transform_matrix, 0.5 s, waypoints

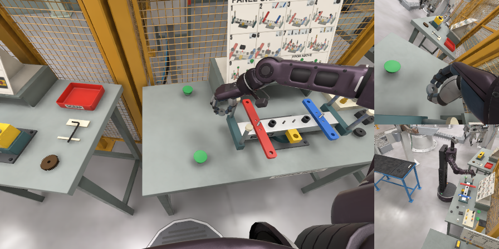R 482 -182 146, 0 0 -100, 37 93 0, 19, tips 12 20 105, 21 52 106, 5 52 106, -9 35 47, -18 35 43. Base. Head -8 55. Camera 123 -13 604, 57 -8 -82, -14 -99 0
matrix: -0.927 0.374 0.001 0.482 0.374 0.927 0.005 -0.182 0.001 0.005 -1.000 0.146; gripper: 0.019; thumb: 0.012 0.020 0.105; index: 0.021 0.052 0.106; middle: 0.005 0.052 0.106; ring: -0.009 0.035 0.047; little: -0.018 0.035 0.043
base: 0.000 0.000 0.000
head: -0.141 0.959

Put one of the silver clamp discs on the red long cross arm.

matrix: -0.977 0.215 0.001 0.458 0.215 0.977 0.006 -0.294 0.000 0.006 -1.000 0.174; gripper: 0.004; thumb: 0.015 0.038 0.100; index: 0.019 0.044 0.102; middle: 0.005 0.045 0.102; ring: -0.008 0.035 0.048
head: -0.139 0.959
